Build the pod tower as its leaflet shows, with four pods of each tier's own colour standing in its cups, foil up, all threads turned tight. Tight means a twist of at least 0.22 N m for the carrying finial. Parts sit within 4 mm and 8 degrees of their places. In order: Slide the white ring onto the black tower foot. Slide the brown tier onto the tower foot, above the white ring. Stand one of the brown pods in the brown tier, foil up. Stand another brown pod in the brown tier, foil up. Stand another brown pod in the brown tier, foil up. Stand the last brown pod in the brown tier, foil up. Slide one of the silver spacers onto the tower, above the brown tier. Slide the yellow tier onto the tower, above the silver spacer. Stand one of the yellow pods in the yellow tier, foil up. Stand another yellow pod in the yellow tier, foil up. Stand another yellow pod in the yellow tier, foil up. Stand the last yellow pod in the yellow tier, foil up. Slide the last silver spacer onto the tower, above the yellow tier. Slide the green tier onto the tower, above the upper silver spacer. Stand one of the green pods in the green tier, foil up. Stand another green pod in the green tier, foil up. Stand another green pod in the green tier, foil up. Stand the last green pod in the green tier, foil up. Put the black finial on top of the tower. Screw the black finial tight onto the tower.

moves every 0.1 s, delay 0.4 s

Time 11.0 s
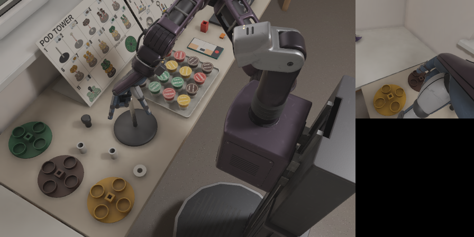C556 R471671368507587450401500486061t513489603i513589604m505537563r492534556l482533550e529633450

hold
R501513498t500503501i500497501
R501528498t500512501i500489501
R501543497t500511501
R501550497t500512500i500489500
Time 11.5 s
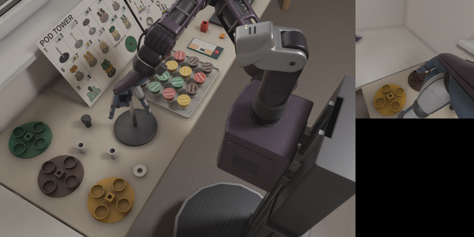C556 R471671369507586450401500486061t513489603i513589604m505537563r492534556l482533550e529633450

R501554497500501500500t500509501i500491501m500500499r500500499l500500499
R501554498t500504500i500496500r500500499l501500500e489536501
R501554498r500501500
R501555498r500500501
R500555498m500500501
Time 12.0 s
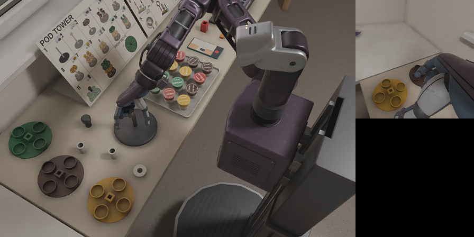C556 R472685368507586450401500486043t513501605i513577605m505537563r492534556l482533550e526641451

R500553498
R501552498e500542496
R501549499e502538495
R501542499e503532495
R500531499e503524496
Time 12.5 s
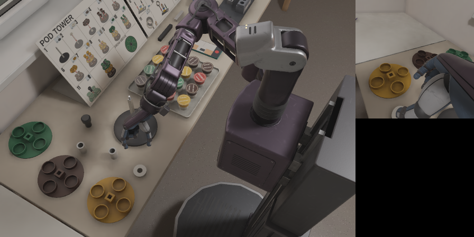C556 R472712368507586450401500486037t513505605i513573605m505537562r492534556l483533550e522662452

R500518499
hold
hold
hold
R497508494
